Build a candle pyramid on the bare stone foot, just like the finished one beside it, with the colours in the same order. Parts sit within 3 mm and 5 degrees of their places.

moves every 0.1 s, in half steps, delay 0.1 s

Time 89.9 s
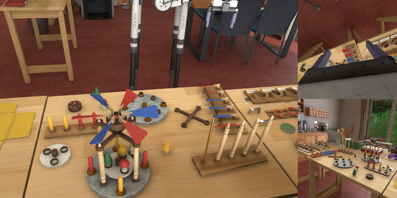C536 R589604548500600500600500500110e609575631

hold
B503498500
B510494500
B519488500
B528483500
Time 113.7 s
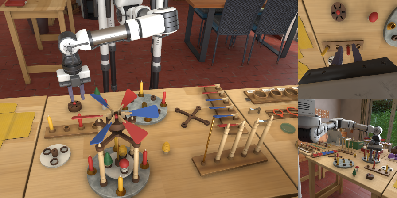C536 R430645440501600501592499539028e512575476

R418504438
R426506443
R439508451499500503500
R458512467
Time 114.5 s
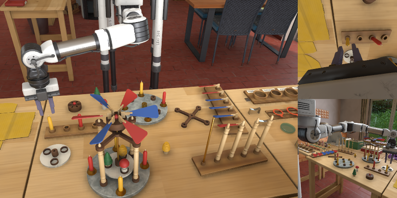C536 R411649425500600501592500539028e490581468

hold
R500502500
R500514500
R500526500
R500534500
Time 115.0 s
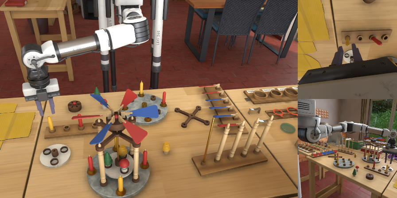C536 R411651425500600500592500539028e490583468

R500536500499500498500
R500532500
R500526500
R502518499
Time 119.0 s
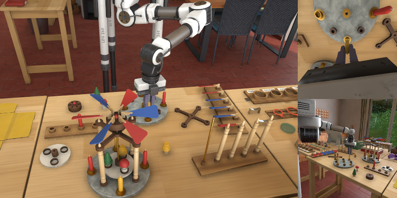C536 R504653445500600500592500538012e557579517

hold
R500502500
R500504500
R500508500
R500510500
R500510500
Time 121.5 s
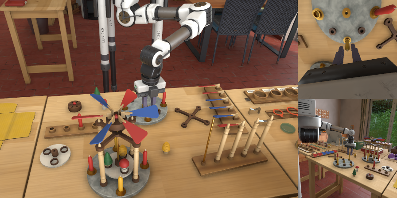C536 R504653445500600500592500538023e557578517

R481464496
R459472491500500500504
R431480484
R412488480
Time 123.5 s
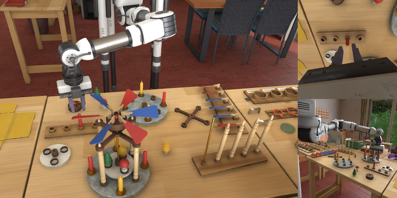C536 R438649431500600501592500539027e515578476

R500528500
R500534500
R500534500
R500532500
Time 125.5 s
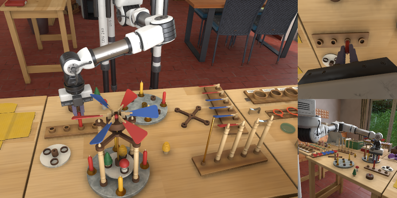C536 R438656431500600500592500539012e516580476

R552474541e553470535
R571484557
R581492565
R585496567
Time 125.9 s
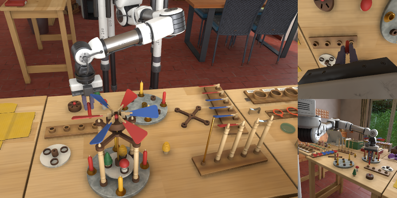C536 R450650441500600500592500539012e531575487

R585500567
R585502567
R579504561
R569508553
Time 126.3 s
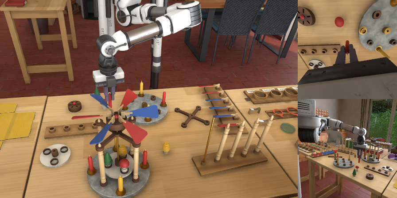C536 R469650455499600500592501539012e547573503

R548512538
R528514522
R514510510
hold
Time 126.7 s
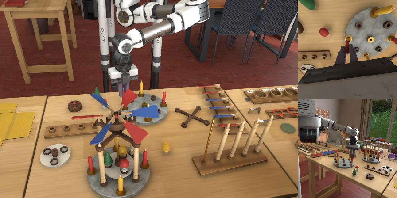C536 R478653462499600500592500538012e552573511

hold
hold
R500502500
R500504500
R501508502
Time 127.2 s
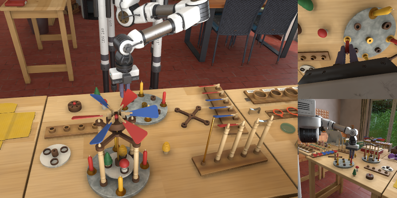C536 R478653463499600500592500539012e552573511

R500510500
R500510500
R500510500
R500512500
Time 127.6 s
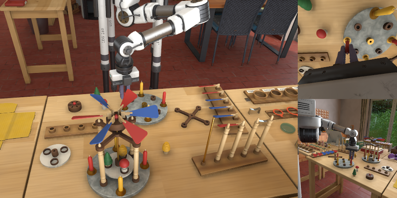C536 R478655463499600501592500539012e553575511

R500512500
R500512500
R500512500
R500508500
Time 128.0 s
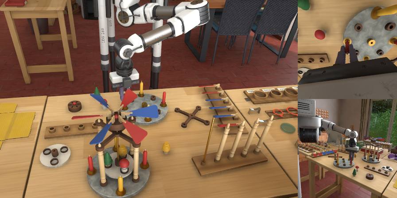C536 R478658463499600501592500539012e552576510

hold
R500502500
hold
hold
R500502500500500500511
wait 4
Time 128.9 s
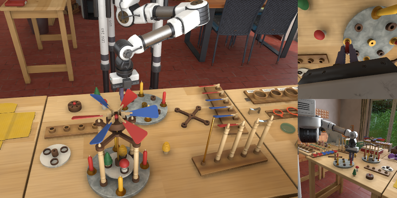C536 R478659463499600501592500539023e552576510

hold
R500490500
R500472500
R500458500
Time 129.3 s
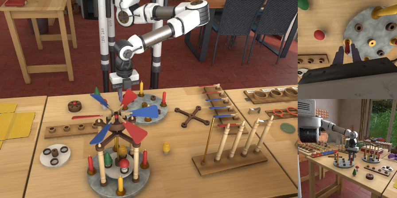C536 R478657463499600501592500539023e552575511

R500454500
R492458491
R480468475
R461482453500500500514
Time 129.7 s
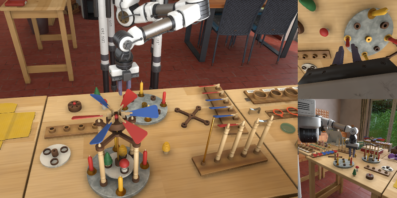C536 R477648461499600500592500539023e551571510

R444494434
R432504422
R429508417
R429512417
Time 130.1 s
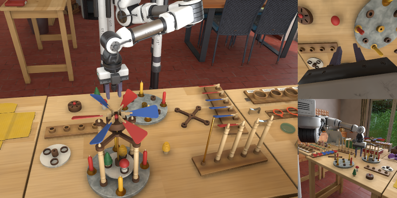C536 R464647447500600501592500539037e538573493

R432512418
R432514418
R429516417
R429516417
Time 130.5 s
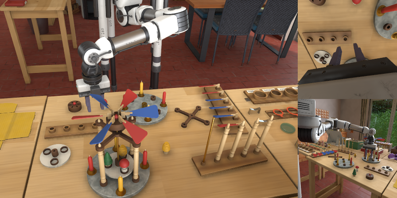C536 R449650429500600501592500539037e520578479

R432516418
R432516418
R431520416
R434524421
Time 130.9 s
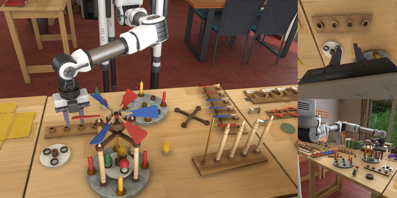C536 R434653411500600501592500539037e499584469

R441530429
R456532445
R475530468
R490524485
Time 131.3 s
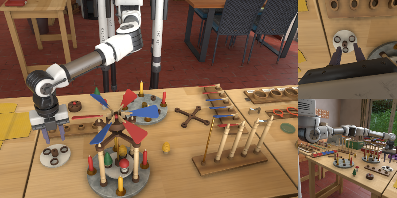C536 R422660398500600501592499538037e480591466

hold
R501504497
R502500499500500500500
hold
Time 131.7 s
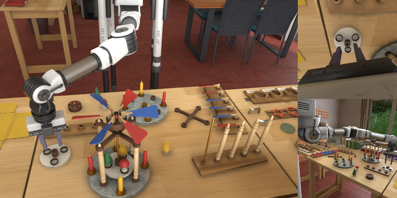C536 R422662397500600500592499538037e479592466

hold
R500514500
R500530500
R500536500
R500532500
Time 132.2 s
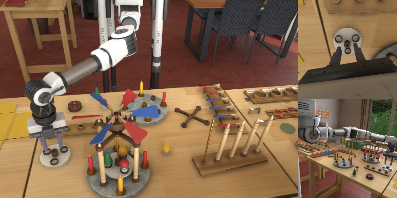C536 R422666397500600501592499538037e479595466

R500524500
R500516500500500500476
R500508500
R500504500
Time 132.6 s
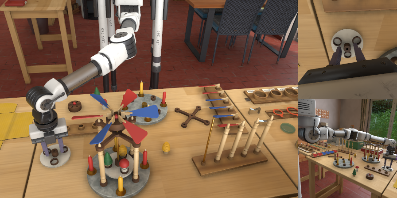C536 R422671397500600501592499538037e478597466

hold
hold
hold
hold
R503482505500500500490
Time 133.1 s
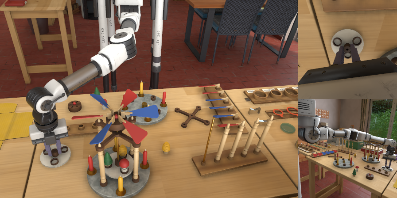C536 R422671397500600501592499538021e478597466

R512460511500498500500
R531446527500496500500
R549446545500494500500
R564450557500490500500
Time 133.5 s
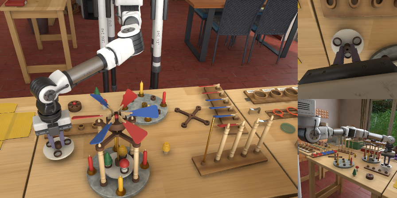C536 R428661403500600500591500541020e491589467

R570456562502488499500
R574464565502488499500
R573468567502488499500
R574470569503488501500
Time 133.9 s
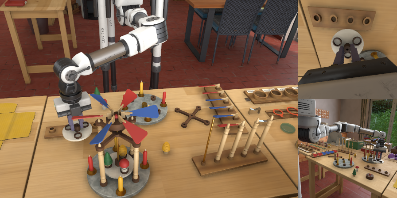C536 R444653416501600500587500549020e512581474

R576472568503486501500
R576472568500486500500
R576472568500486500500
R576474568503484501500
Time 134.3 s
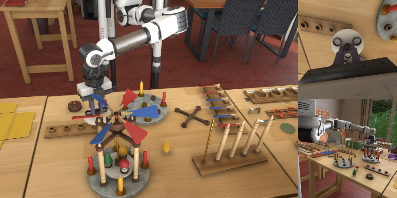C536 R460647431500600499582500558020e531574487

R575474566503484501500
R576476568502486499500e565468577
R576478568500486500500e561470582
R576480568500486500500e558476589
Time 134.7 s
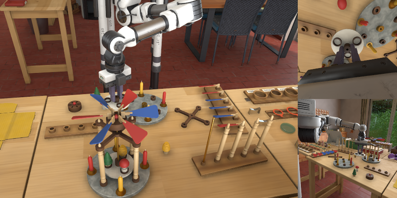C536 R476641446500600500575500566020e545568504

R576486568503486501500
R576496568503488501500
R571506564500488500500
R559532553500490500500
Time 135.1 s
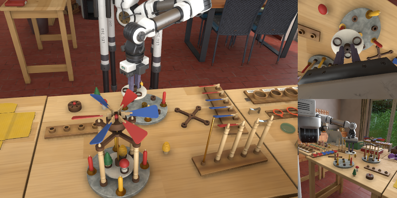C536 R492640460499600500568501573020e556566524

R546556539502492499500
R529572524502492499500
R516574514500492500500
R506560506
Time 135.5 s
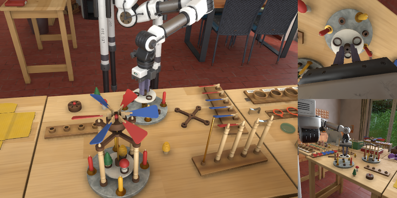C536 R499654466499600500563500577020e560572530

R503540501
R500520500
hold
hold
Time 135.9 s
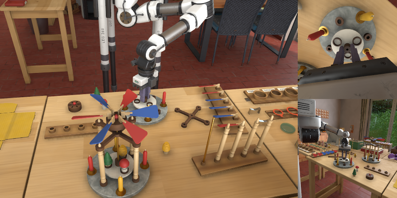C536 R500660467499600500563500578020e561575529

hold
R500500500
R500504500
R500506500
R500508500
R500508500
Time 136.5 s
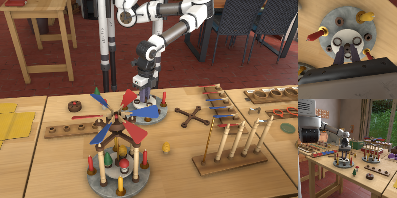C536 R500661467499600500563500578020e561575529

hold
hold
R500500500500500500511
hold
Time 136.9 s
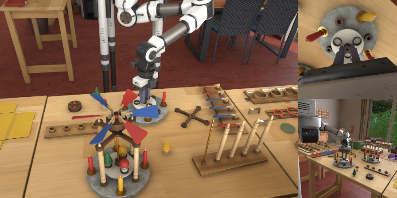C536 R500661467499600500563500578020e561575529

hold
hold
R500498500
R500486500
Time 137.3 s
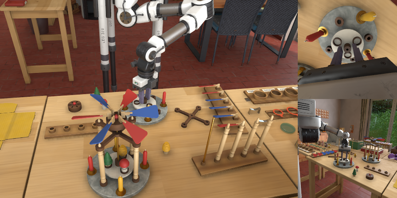C536 R499661467499600500563500578031e561575529

R500468500
R500450500
R500438500
R500434500
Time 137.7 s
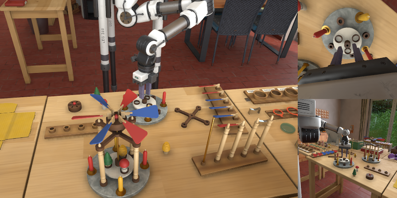C536 R500651467499600500563500578031e560570531

R500438500
R500452500
R500468500e502502503
R500486500e506512501
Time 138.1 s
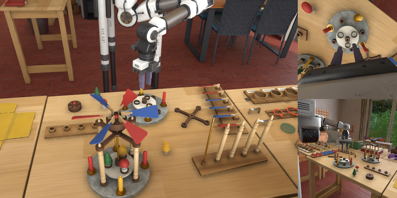C536 R500640467499600500563500578031e560567533

hold
hold
hold
R500500500 B500502500
B500505500
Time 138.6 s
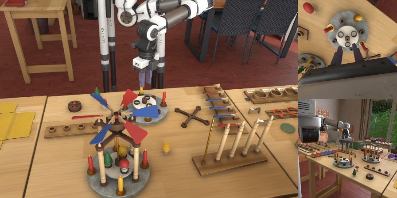C536 R500640467499600500563500578031e560567533

B500510500
B501516500
B501522500
B501526500
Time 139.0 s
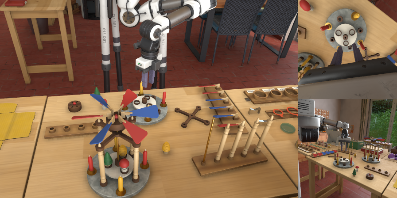C536 R505640466500600500563500578031e567567533

B502530500
B502534500
B502537500
B502539500
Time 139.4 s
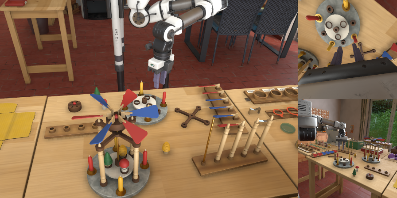C536 R519640466500600500563500578031e581567532

B502541500
B502542499
B503542499
B503541500
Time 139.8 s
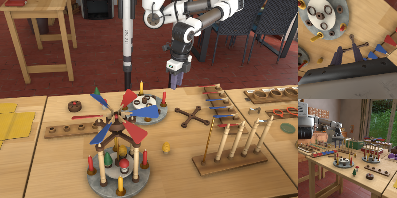C536 R536640465499600500563500578031e599567531

B502540500
B502539500
B502537500
B502533500
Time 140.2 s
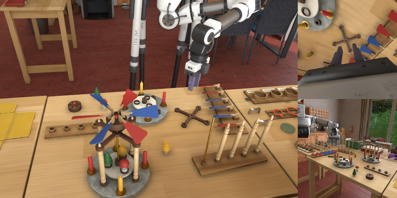C536 R554640464499600500563500578031e616567530

B502529500
B501525500
B501520500
B501515500
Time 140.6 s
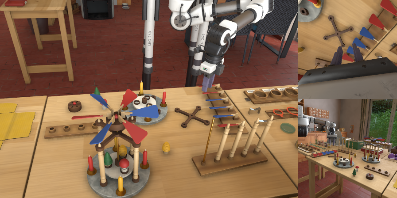C536 R566640463499600500563500578031e628567529

B501510500
hold
hold
hold
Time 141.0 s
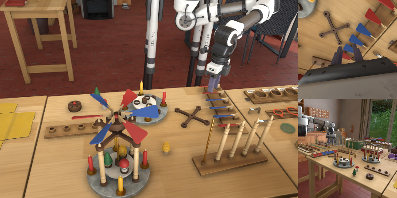C536 R570640462499600500563500578031e630567529

hold
hold
R495490482500500500492
R490476461
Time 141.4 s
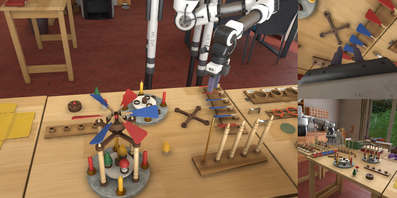C536 R569640462499600500563500578031e630567528

R484464441
R482456426
R478452417
R478452412499500498500e466514424
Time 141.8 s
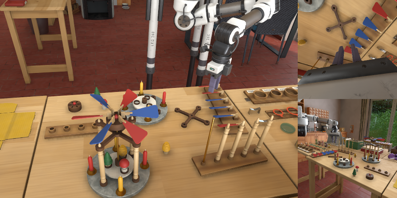C536 R566632448499600500563500578023e624565515

R478452412e463518422
R478454412501500497500
R478454412
R477458411
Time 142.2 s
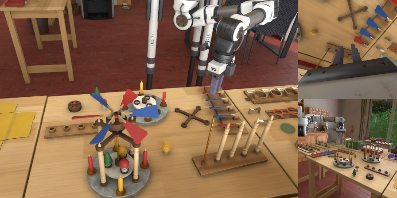C536 R561621429501600501563499577023e614566499

R477460408
R477464408
R476470406499500498500
R478480405
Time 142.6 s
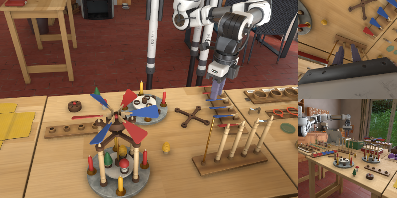C536 R556613409501600502563498578023e599565484

R478492412
R482504426
R490514450
R496518472e473504487
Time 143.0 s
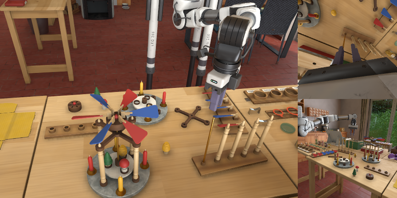C536 R552612392502600502563497578023e583568474

R500514488
hold
hold
hold
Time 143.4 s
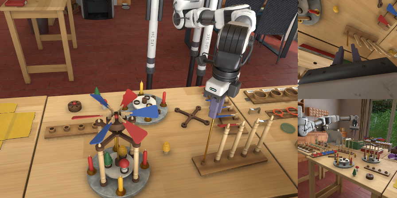C536 R551614390502600501563498578023e581568473

R500518500
R502538499501500497500
R503550501
R502548499
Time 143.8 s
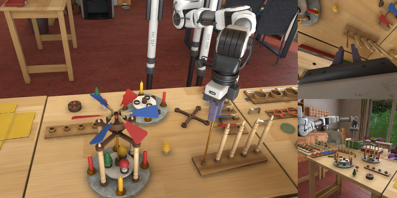C536 R552620389504600501563497578023e583571473

R503544501
R503538501
R500526500
R500516500500500500476
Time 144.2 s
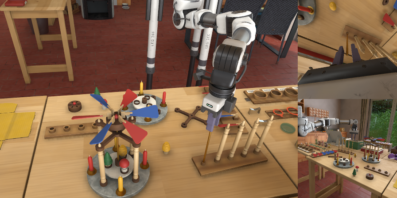C536 R552629390503600501563497578023e585574473

R500508500
R500504500
hold
hold
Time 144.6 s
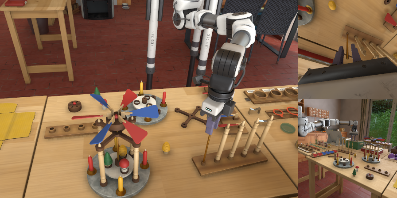C536 R552630390503600501563497578015e585575473

hold
hold
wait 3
R500480500
R498462504
